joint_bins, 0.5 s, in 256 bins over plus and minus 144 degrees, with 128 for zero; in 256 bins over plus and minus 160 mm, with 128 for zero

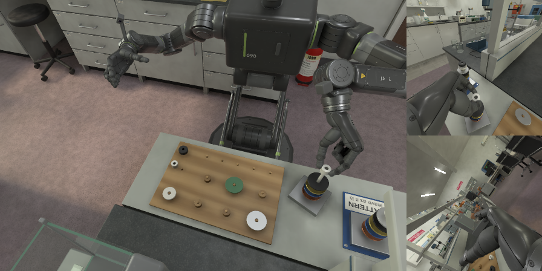R joints -25 40 60 133 111 -33 57, 377 -380 1045, 54 83 15, 83 -55 2, 96, tips 15 -12 123, 21 106 124, 4 106 125, -13 107 122, -28 104 102. L joints 103 51 -79 126 48 -103 137, 538 215 961, 51 -27 -81, -49 -87 -1, 7, tips 16 -32 124, 16 -63 125, 7 -45 62, -10 -43 56, -22 -42 51. Torso joints 173. Base. Camera 925 40 1513, -58 -21 -78, -28 96 -5

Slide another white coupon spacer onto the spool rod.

128 128 128 128 128 128 128 255 128 128 128 128 128 128 128 128 128 128 128 128 128 128 128 123 129 126 129 123 130 130 0 128 128 128 128 128 128 128 128 128 128 128 128 128 128 128 128 128 128 128
